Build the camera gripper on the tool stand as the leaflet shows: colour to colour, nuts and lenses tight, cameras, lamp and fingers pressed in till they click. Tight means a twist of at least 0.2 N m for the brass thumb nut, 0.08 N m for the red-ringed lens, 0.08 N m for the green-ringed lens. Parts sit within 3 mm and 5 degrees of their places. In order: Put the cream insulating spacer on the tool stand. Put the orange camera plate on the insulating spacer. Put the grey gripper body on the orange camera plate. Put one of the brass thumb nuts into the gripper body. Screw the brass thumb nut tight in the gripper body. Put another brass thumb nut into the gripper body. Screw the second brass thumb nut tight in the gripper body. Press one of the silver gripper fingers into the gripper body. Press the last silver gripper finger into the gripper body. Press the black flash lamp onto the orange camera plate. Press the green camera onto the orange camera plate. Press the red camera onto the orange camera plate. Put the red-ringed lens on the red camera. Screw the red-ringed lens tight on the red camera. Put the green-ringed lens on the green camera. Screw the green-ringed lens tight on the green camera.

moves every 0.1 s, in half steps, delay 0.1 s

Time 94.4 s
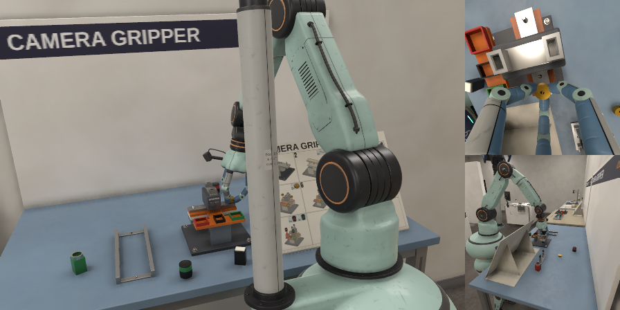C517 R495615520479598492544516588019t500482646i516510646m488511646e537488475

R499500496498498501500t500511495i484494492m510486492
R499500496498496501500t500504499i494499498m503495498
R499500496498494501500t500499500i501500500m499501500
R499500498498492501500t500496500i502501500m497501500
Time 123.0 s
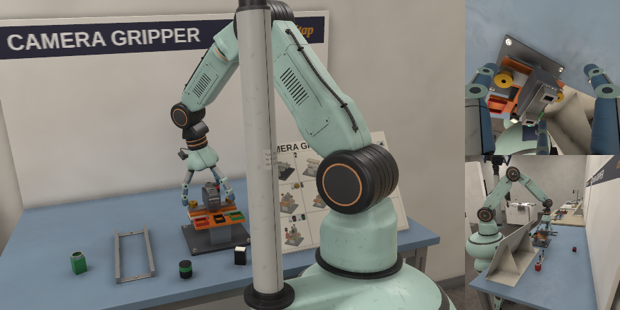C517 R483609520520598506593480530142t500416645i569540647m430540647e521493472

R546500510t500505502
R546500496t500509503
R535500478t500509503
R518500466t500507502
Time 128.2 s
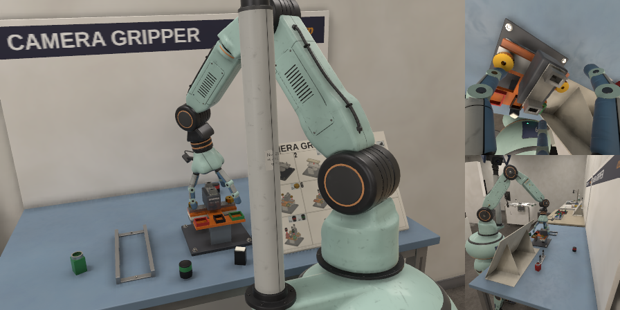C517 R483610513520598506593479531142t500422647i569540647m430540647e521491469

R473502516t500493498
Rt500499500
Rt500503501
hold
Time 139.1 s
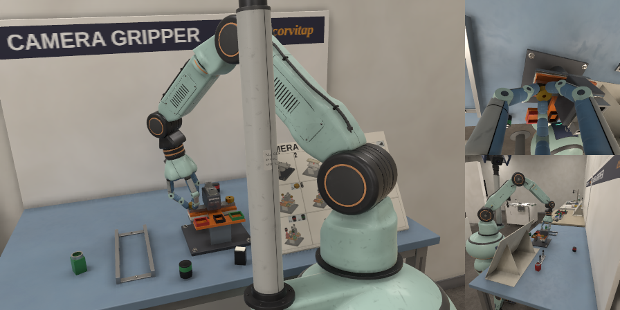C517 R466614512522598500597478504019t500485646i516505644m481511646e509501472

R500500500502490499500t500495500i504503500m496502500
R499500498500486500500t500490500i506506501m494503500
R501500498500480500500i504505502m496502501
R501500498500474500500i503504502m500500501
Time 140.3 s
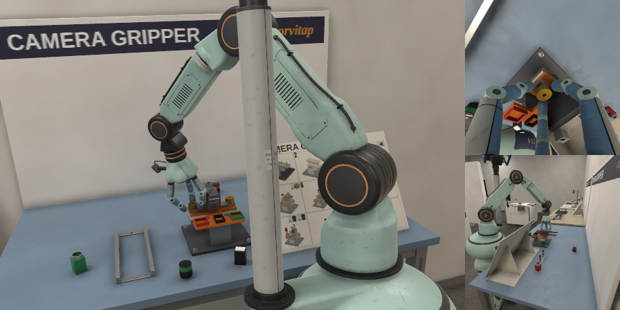C517 R467614511518598512582478552036t500474647i522513646m477513647e511497468

hold
R502500499500492500500t500506500i496497500m505497500
R502500499500484500500
R502500499500484500500t500506500
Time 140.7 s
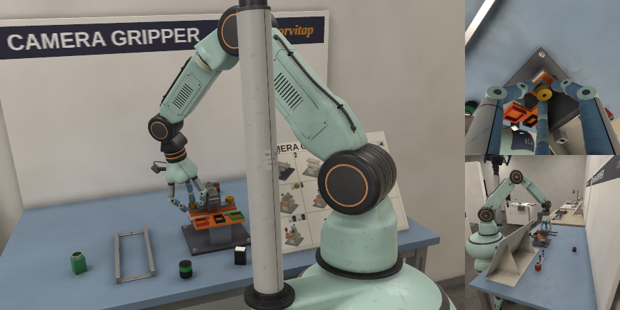C517 R467614511518598513579478557029t500478647i520511647m480511647e511496468

R500500500500488500500t500506500i496498500m505497500
R500500500500494500500t500506500i496498500m501500500
Rt500506500i498499500
Rt500502499i498499499m504498498
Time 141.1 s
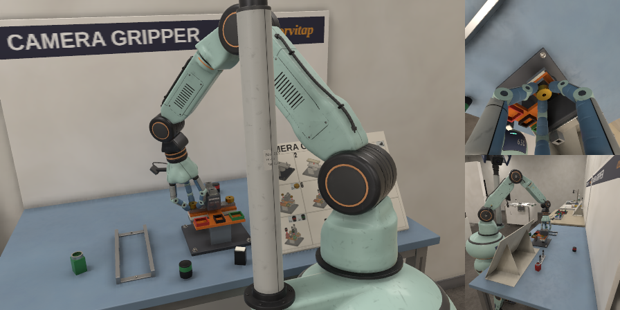C517 R467614511517598514576478561023t500484648i518511647m481511647e512496468

Rt500507496i491495495m511493495
Rt500512493i484490491m518489490
Rt500515492i480488488m522488488
R500500500500502500500i481489489
R500500500500506500500i481490489
R500500500500508500500
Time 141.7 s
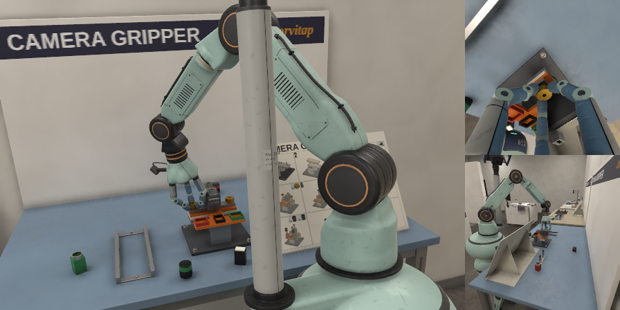C517 R467614511517598514577478560020t500485646i517508646m483509647e512496468

R499500502499508498500m520489489
R499500502499508498500
R498500501500508500500i480492490
R500498500502508499500
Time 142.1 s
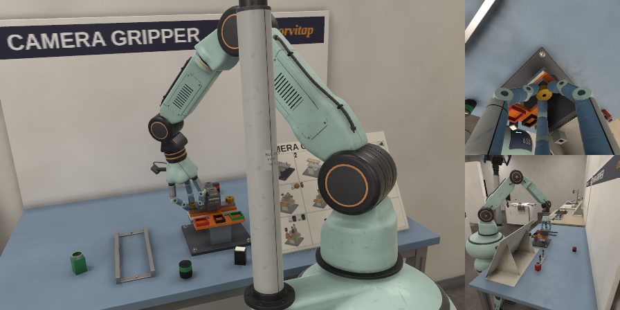C517 R467615511518598512581478555019t500485646i517508646m483510647e511497468

R501498502502508499500
R499500502500508500500
R499500502500510500500i479493489
R499498502500510500500
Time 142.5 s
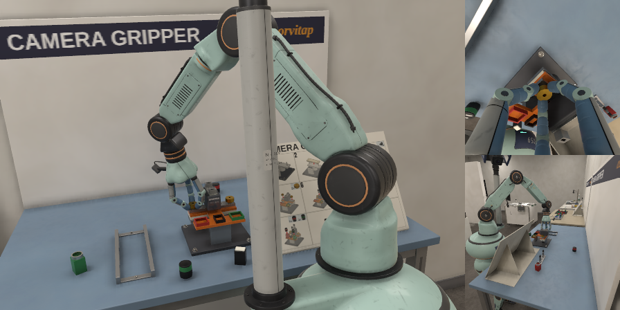C517 R467614511519597511584478550019t500485646i517508646m483510647e511497469

R499500502500508500500
R499500502500508500500
R499498502500510500500
R499498502500510500500
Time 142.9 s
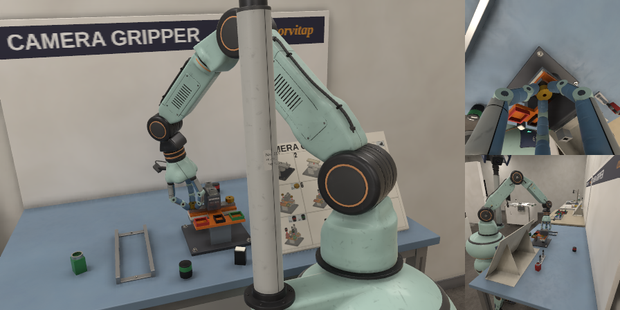C517 R467614511520598510587478544019t500485646i517508646m484511647e510498469

R499500502500508500500i478494489m519487488
R499500502500508500500
R499498502502508499500
R499498502502508499500i478495489m518486489
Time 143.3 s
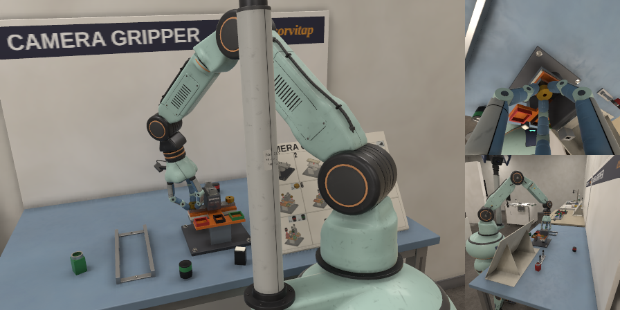C517 R467614511521597508589477539019t500485646i517508646m484511647e510498470

R499498504501510502500
R499498504501510502500
R499498504500510500500i477496489m517485489
R499500504500510500500
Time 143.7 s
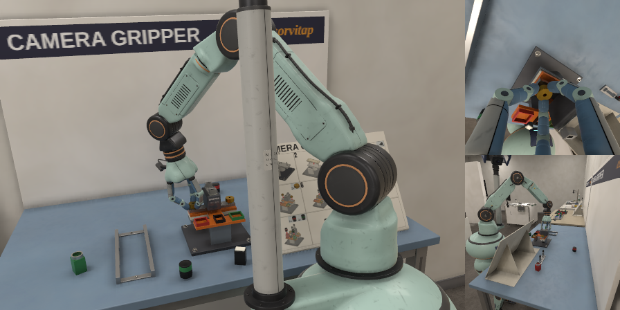C517 R467614511521598507592478533019t500485646i517508646m485511647e510499470

R499500504500510500500
R499498504502508499500m517483489
R499498504502508499500
R501500504500510500500
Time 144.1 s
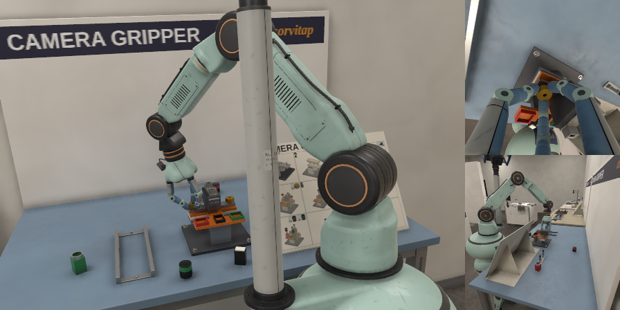C517 R467614511522597506593478528019t500485646i517508646m485511647e510499470

R499500504500510500500i476497488
R499500504500510500500
R499500504500510500500
R501500504502510499500i476498489m516484488
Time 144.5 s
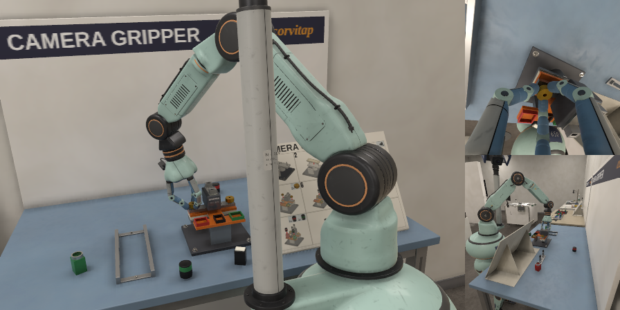C517 R467614511522597504595478522019t500485646i517508646m484510647e509500471

R501500504502510499500
R501498504500510500500
R500498506500510500500
R500500506500510500500
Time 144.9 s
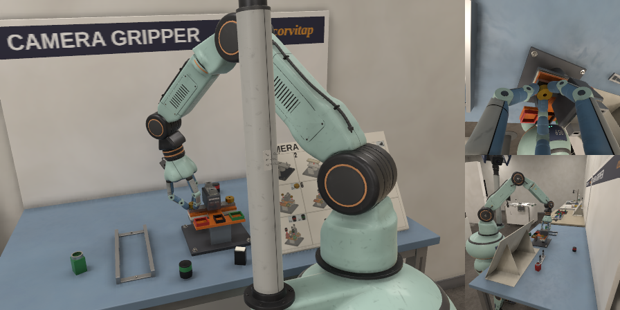C517 R467614511522597503596478516019t500485646i517508646m484510647e509500471

R501500504502510501500
R501500504502510501500t501513494i476499489m517483488
R501500504500510500500
R501500504499510498500
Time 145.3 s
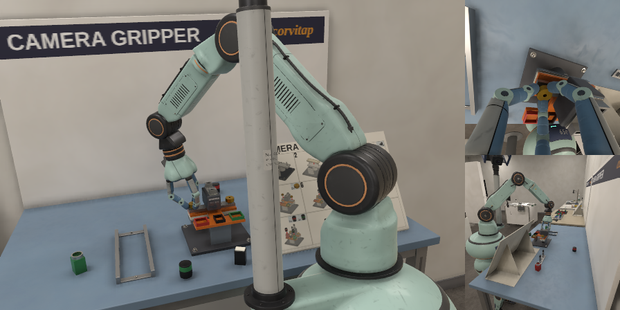C517 R466614512522598502597478510019t500485646i516508646m484510647e509500472

R501500504500510500500
R503500503500510500500
R502500501500510500500t501513494i478501490m518481487
hold
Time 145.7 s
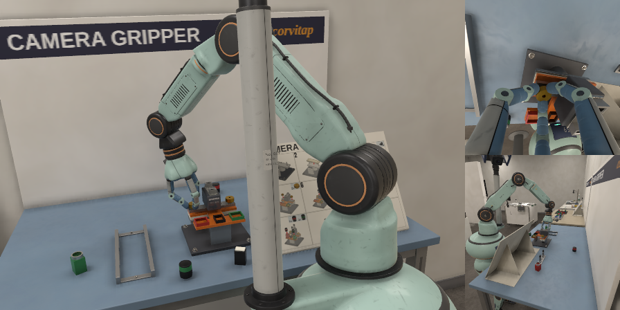C517 R466614512522598500598478504018t500485646i515508645m482511647e509501472

hold
R502500499502498499500t500510495i485497493m515488491
R502500499502496499500t500503498i494500498m505495497
R502500499499494498500t500499500i501501500m499500500
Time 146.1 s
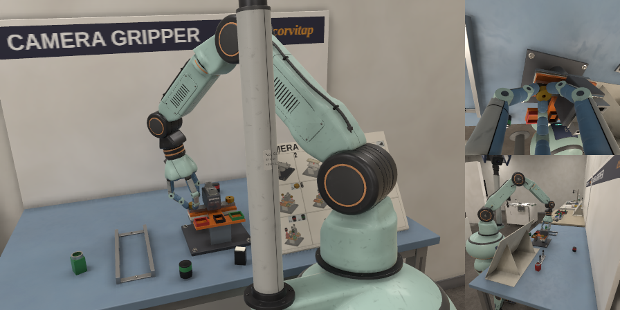C517 R467614512522598501597478505019t500485646i515507646m482511647e509500472

R502500499499490498500t500497500i503502500m497501500
R501500498500484500500t500496500i504503500m496502500
R501500498500480500500t500490500i508506500m494503499
R499500498500474500500t500490500i505504501m497502499
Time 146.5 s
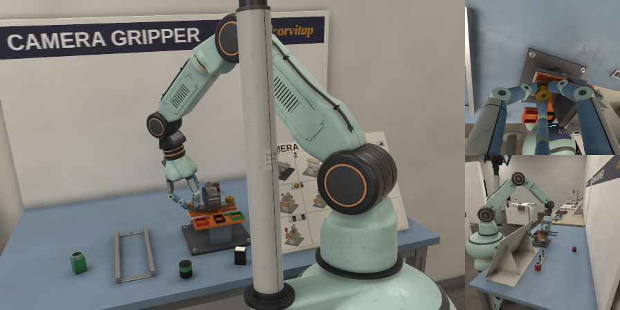C517 R467614512522597503596478516029t500479646i519510646m478513647e510500471

R499500498500468500500t500494500
R501500496500466500500t500499500m501500500
R501500496500466500500
R499500498500466500500m501499500
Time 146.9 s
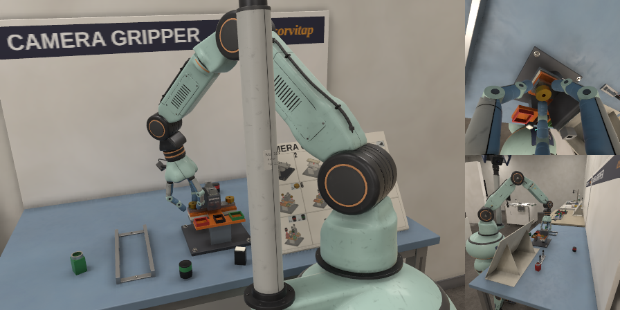C517 R467614511521597508589478539036t500474646i523513647m477514647e510498470

R499500498501468502500
R501500498500480500500
hold
hold
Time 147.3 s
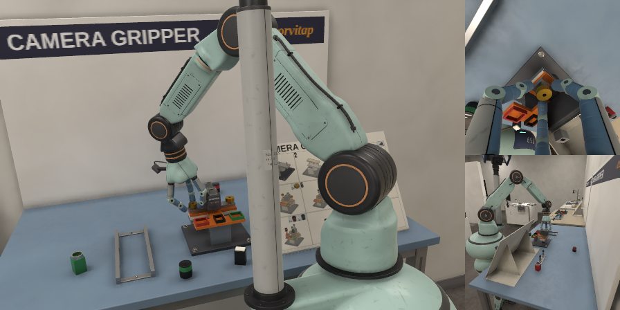C517 R467614511519598512582478552036t500474646i523513647m478513647e511497469

R501500502500494500500t500504500i496498500m504497500
R502500501500488500500
R502500499500486500500t500504500i495498500m504498500
R500498500500488500500t500504500i495498500m505498500
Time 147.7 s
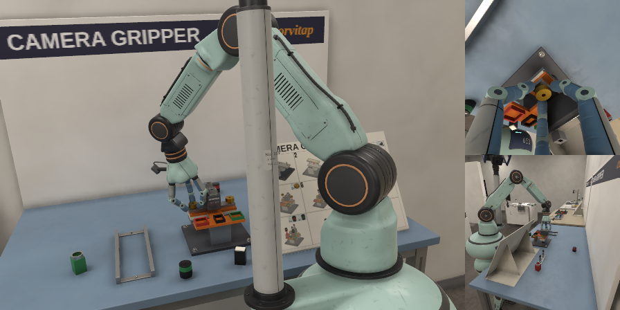C517 R467614511518597513578478558028t500478646i519511647m481511647e511497468

R500498500t500504500i496498500m505498500
Rt500504500i496497500m505497500
Rt500504500i499499499m500500499
Rt500501500i497499499m503498499
Rt500507497i488494494m512493494
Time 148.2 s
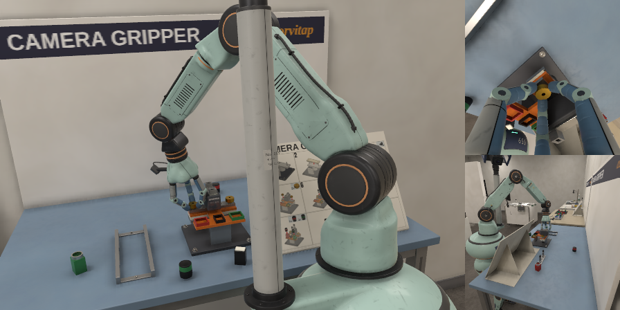C517 R467614511518597513577478560021t500482647i517510647m484509647e512496468

Rt500512493i481490489m519489489
R500500500500502500500t500513493i481489489m519489489
R500500500500506500500t500512494i482491490
R498500501500508500500
R498500501500508500500
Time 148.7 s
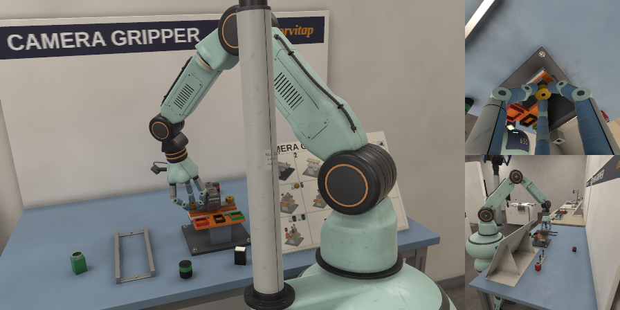C517 R467614511518598513579478558019t500483646i516508646m485509647e511497468

R498500501500508500500
R498500501500508500500t500513494i480491489m520487488
R498500501502508499500t500515493i477490487m522486486
R498500501502508499500t500516491i475489485m524484484
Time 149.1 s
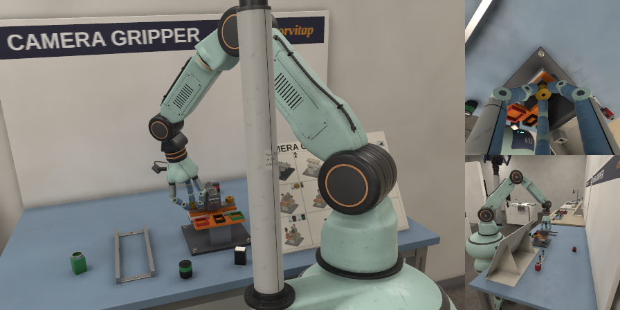C517 R467614511519597512582478553019t500484645i516508646m485510647e511497469

R499498502500508500500
R499498502500508500500i474490485
R499500502500508500500i474491485
R498500501500508500500
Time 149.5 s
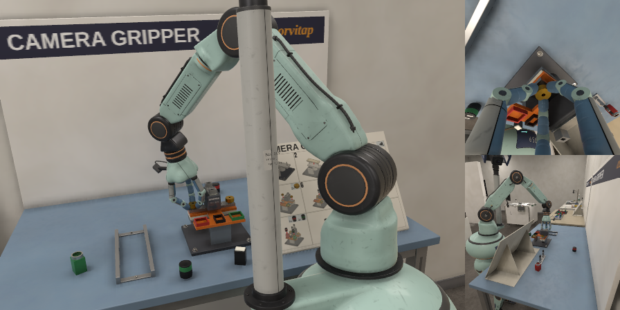C517 R467614511520597511585478548018t500484645i516507646m485511647e511497469

R498498501500508500500t500516492i474492485m523482483
R499498502500508500500
R499498502500508500500
R499500502500508500500i473493485m522481484
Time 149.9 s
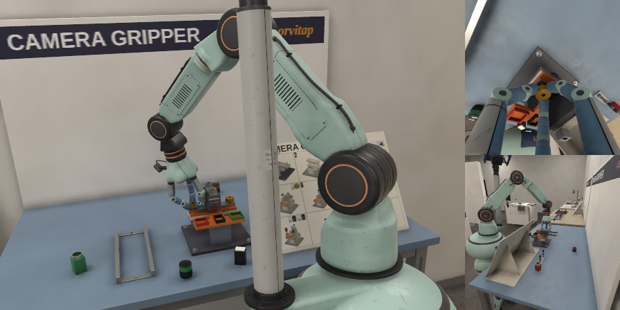C517 R467614511520598509587478544019t500484645i516507646m485511647e511498469

R499500502500508500500
R499498502500510500500
R499500502502510499500i473494485
R499500502502508499500
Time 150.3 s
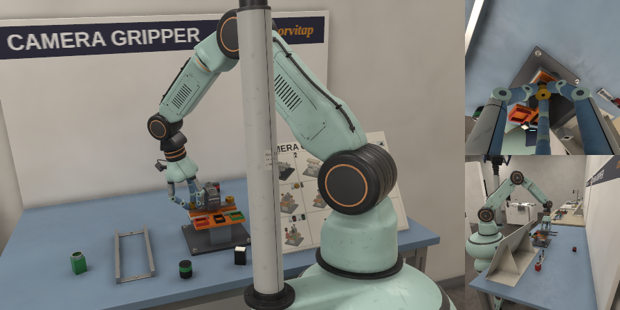C517 R467614512521597508590478538019t500484645i516507646m485511647e510498470

R499498502500508500500i472495485m522479483
R499500502500510500500
R499500502500510500500
R499498502500510500500
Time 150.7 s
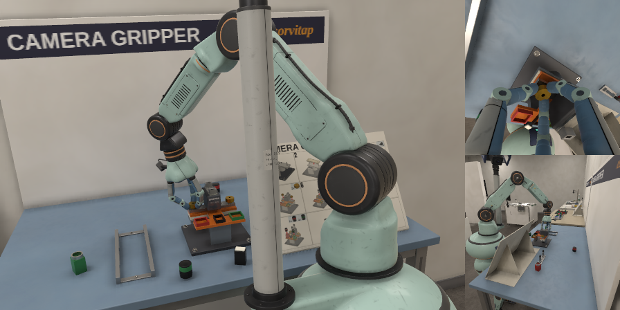C517 R467614512521598507592478534019t500484645i516508646m485512647e510499470

R499498502502510499500i472496485m521477483
R499500502502508499500
R499500502500508500500
R499498502500510500500
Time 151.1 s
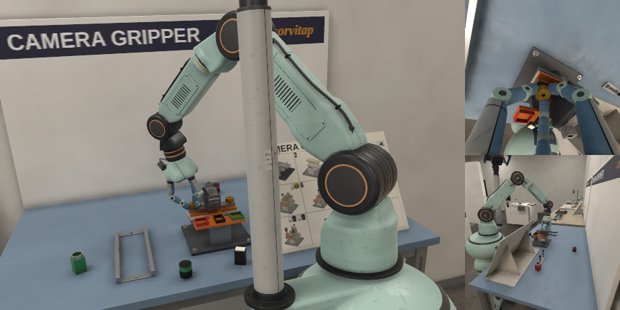C517 R467614512521598506593478529019t500484645i514510646m486512647e510499471

R499498502500510500500i475492486m520476483
R499500502502510499500
R499500502502510499500
R499498502500510500500
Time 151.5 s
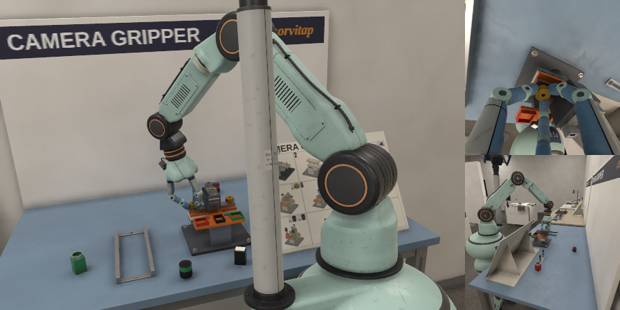C517 R467614512522598505595478523019t500484645i514511646m486512647e510499471

R499498502500510500500i476492486m520475482
R499500502502510499500
R499500502502510499500
R499498502500510500500
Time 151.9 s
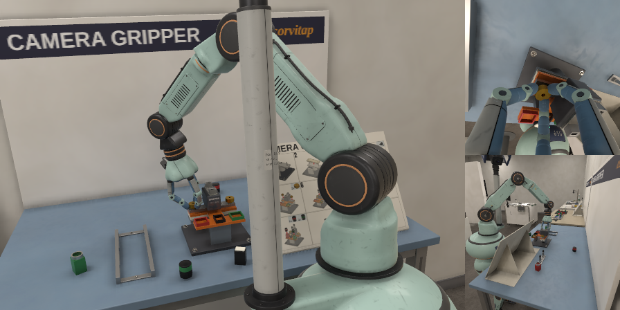C517 R467614512522598504596478518019t500484645i514510646m486512647e510500471

R499500504500510500500
R499500504502510499500m519474482
R499498502502510499500
R499500504500510500500
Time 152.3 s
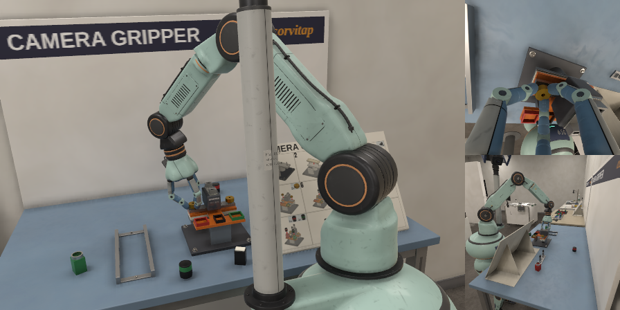C517 R467614512522598502597478512019t500483645i514510646m486512647e510500472

R499500504500510500500i477493487m519473482
R499500502502510499500
R497500503502510499500
R497500505499510498500
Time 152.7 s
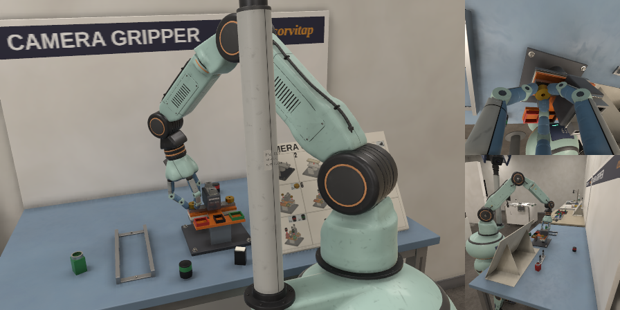C517 R467614512522598501597478507019t500483645i514510646m485512647e510500472

hold
hold
R499500502502500499500t500513494i484494492m518481486
R499500502502496499500t500504498i494498498m506493497
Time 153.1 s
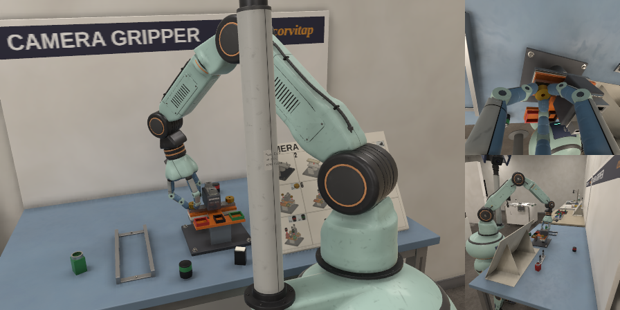C517 R467614512522598500597478506019t500483646i513510646m485511647e510500472

R499500502500494500500t500499500i501501500m499500500
R499500502500492500500t500497500i503502500m497501500
R498500501500486500500t500495500i504503499m496502499
R499500498502482499500t500492500i507503500m494502499
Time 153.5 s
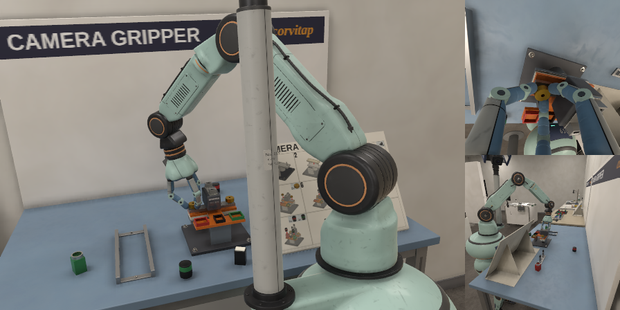C517 R467614512522598502597478513025t500480646i516512646m482514647e510500472

R499500498502476499500t500494501m494501499
R501500498500470500500i505500501m496500500
R499500496500466500500m499499500
R499500496500466500500
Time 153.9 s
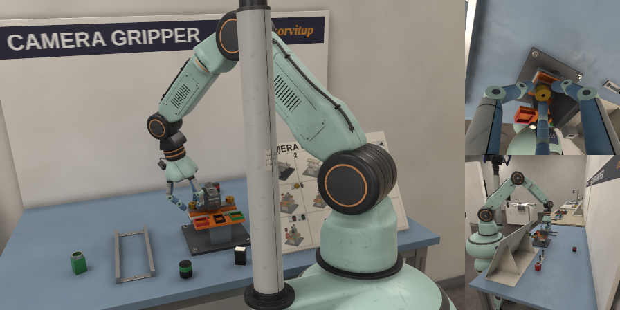C517 R467614512521598508592478534036t500474647i522513647m477514647e510499470

R499500496500468500500
R499500498500470500500
R501500498500482500500
R500500500500494500500
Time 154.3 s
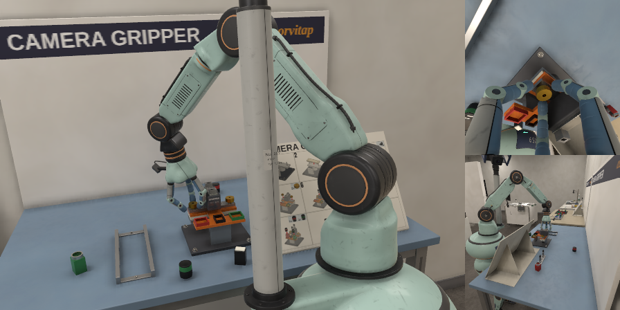C517 R467614511519598512583478551036t500474647i522513647m477513646e511497469

hold
hold
R502500499500494500500t500505500i495497500m504497500
R502500499500486500500
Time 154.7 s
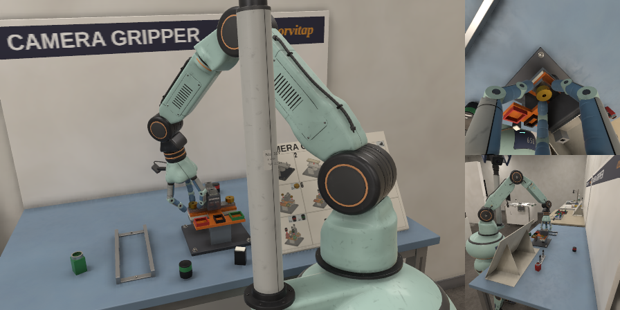C517 R467614511519598512582478554035t500475647i522513647m478513647e511497468

R502500501500486500500t500505500m504497500
R502498501500490500500t500505500i495497500m504497500
R500498500500494500500t500505500i495497500m504498500
R500500500t500505500i495497500m504498500
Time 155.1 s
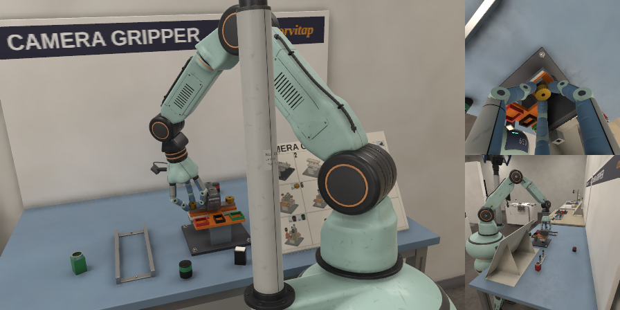C517 R467614511518597514577478560023t500481647i516509647m482510647e512496468

Rt500504499i495497498m505498498
Rt500511495i486492492m514492493
Rt500517490i478487485m522487486
Rt500519489i476486483m524486484
R500500500500502500500
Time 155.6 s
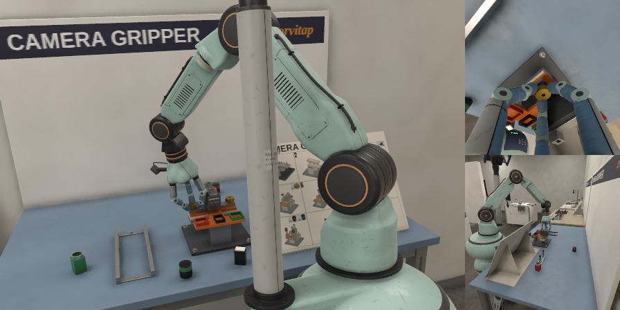C517 R467614511518598514577478560019t500483646i515508646m484509646e512496468

R500498500500506500500i477487484
R500498500500508500500m523488485
R500498500500508500500
R500498500500508500500
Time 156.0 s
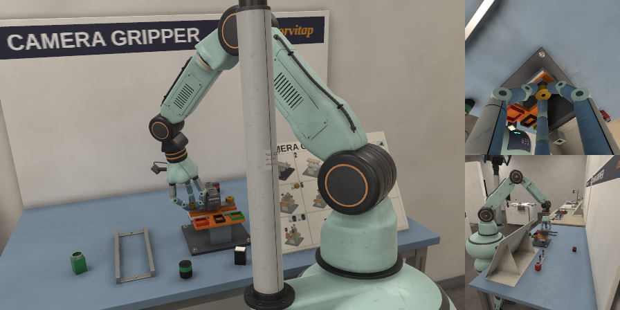C517 R467614511518598512580478556019t500483646i515508646m484509646e511497468

R500498500500508500500
R500498500500508500500
R500498500500508500500
R500498500500508500500
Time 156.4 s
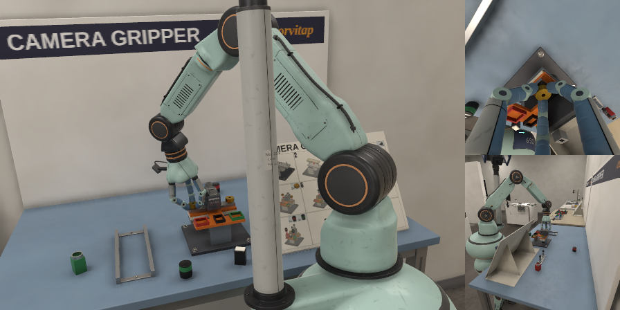C517 R467614511519598511583478551019t500483646i515507646m484510646e511497469

R500498500500508500500t500517491i476489485m522485485
R500498500499506498500t500515493i479492488m519486488
R498498501499506498500t500512495i482494491m515488491
R498498501500508500500
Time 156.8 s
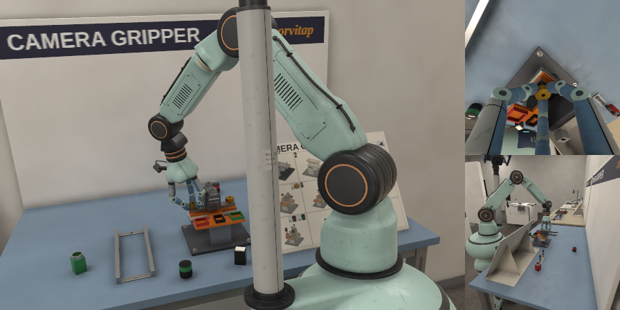C517 R467614512520598510585478547019t500483646i515507646m484510646e511498469

R500498500502508499500t500514493i480493488m518486488
R500500500502508499500t500515492i477492487m520485486
R500500500500508500500t500517490i475492485m522484484
R500498500500508500500t500517491m522483484
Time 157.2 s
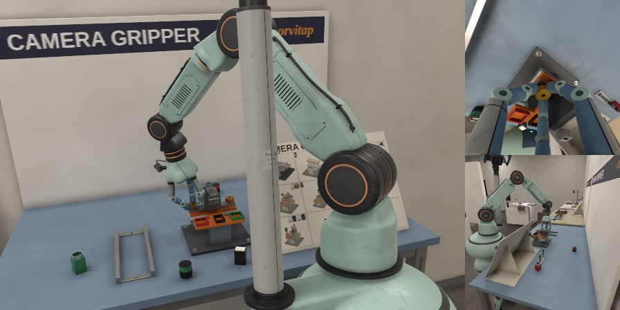C517 R467614512520598509588478542018t500484646i515507646m485511646e511498469

R501498502500508500500
R501498502500508500500i475493485m521482484
R500498500500508500500
R498498501500508500500
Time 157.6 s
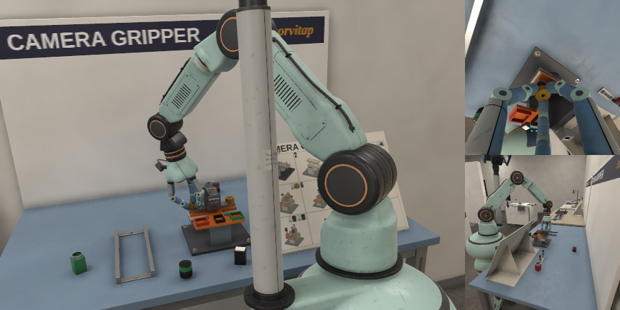C517 R467614512520598508590478537018t500484645i515506646m485511646e510498470

R499498502500508500500t500516492i474494486m521481484
R501498502500508500500
R500498500500508500500i474496486m520480484
R500498500500510500500
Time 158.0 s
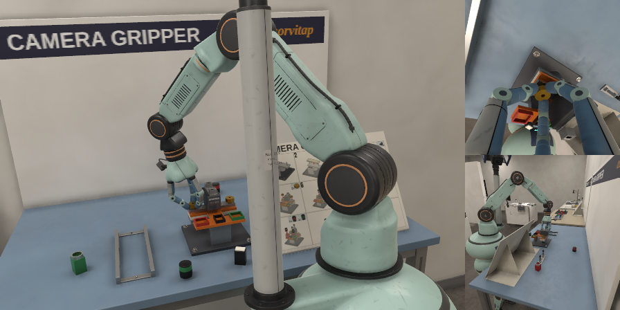C517 R467614512521598506592478532018t500484645i515506646m485511646e510499470

R500498500502510499500
R500498500502508499500
R500498500499508498500i474498486m520479484
R501498502499510498500
